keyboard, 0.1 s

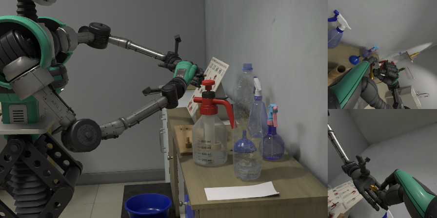R 89 209 1554, 42 30 86, 12 -95 28, 0, tips 16 40 123, 18 51 124, 6 45 63, -10 43 56, -22 41 51. L 48 191 1552, -37 3 -93, -90 -26 35, 96, tips 15 36 106, 24 -130 106, 1 -129 108, -13 -131 104, -31 -125 83. Base. Camera 1331, -1 21 98, 100 5 0

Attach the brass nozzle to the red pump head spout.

L> middle 1 -1 -1
